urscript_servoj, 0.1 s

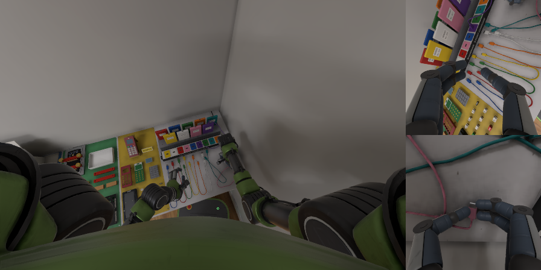R joints -18 2 78 -11 -112 -19, 409 -131 9, 9 5 -99, 80 59 10, 8, tips 0 -13 129, 12 12 131, -12 12 131. L joints -31 -49 134 16 -62 48, 272 128 173, 75 -7 -66, -58 -55 -60, 26, tips 0 22 145, 12 -21 147, -12 -21 146. Torso joints 816. Base. Head 3 62. Camera 96 4 953, 47 2 -88, 5 -100 0
servoj([-0.3165, 0.0423, 1.3555, -0.1976, -1.9587, -0.3341]) # right
rq_move(238) # right
set_thumb([0.000, -0.013, 0.129]) # right
set_index([0.012, 0.012, 0.131]) # right
set_middle([-0.012, 0.012, 0.131]) # right
servoj([-0.5468, -0.8633, 2.3318, 0.2768, -1.0790, 0.8417]) # left
rq_move(203) # left
set_thumb([0.000, 0.022, 0.145]) # left
set_index([0.012, -0.021, 0.147]) # left
set_middle([-0.012, -0.021, 0.146]) # left
set_torso([0.816])
set_base([0.000, 0.000, 0.0000])
set_head([0.0486, 1.0798])

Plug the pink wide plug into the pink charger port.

servoj([-0.3162, 0.0403, 1.3573, -0.1978, -1.9583, -0.3343]) # right
rq_move(231) # right
set_thumb([0.000, -0.015, 0.129]) # right
set_index([0.012, 0.014, 0.131]) # right
set_middle([-0.012, 0.013, 0.131]) # right
rq_move(202) # left
set_index([0.012, -0.021, 0.146]) # left
set_middle([-0.012, -0.020, 0.146]) # left
set_head([0.0476, 1.0794])
